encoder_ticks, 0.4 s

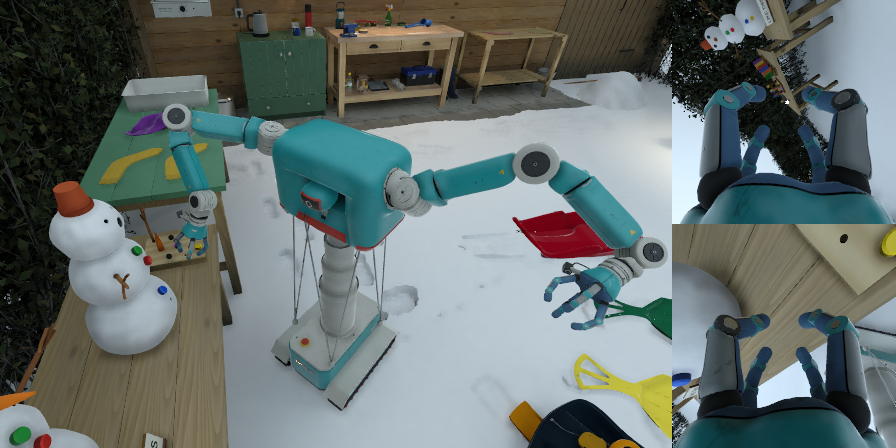R joints 90 77 -121 128 43 -55 -50, 409 -371 142, 38 -16 -91, -69 61 -40, 45, tips 0 -29 123, 30 0 123, 0 30 123, -30 0 123. L joints 44 134 -117 72 36 93 72, 151 712 416, 82 -39 -42, -49 -11 -86, 56, tips 0 34 123, 34 0 123, 0 -35 123, -35 0 123. Torso joints 385. Base. Camera 835 623 1028, -62 -48 -62, -62 79 1
3074,2922,666,3502,2532,1426,1483,45,0,-29,123,30,0,123,0,30,123,-30,0,123,2546,3577,721,2863,2460,3104,2871,56,0,34,123,34,0,123,0,-35,123,-35,0,123,385,0,0,2048

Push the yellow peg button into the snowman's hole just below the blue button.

3023,3048,643,3432,2740,1579,1057,46,0,-29,122,30,0,123,0,30,123,-30,0,124,2547,3577,721,2863,2460,3103,2872,56,0,34,123,34,0,123,0,-35,124,-35,0,123,384,0,0,2048
